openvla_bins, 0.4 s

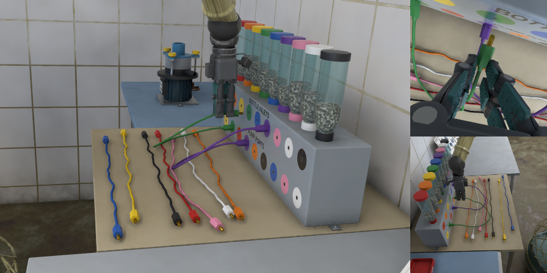R 50 -74 1350, 0 94 33, 23 32 -92, 16. Base. Camera 503, 5 -95 -32

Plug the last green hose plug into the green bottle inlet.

137 126 131 128 120 126 18 128 128 128
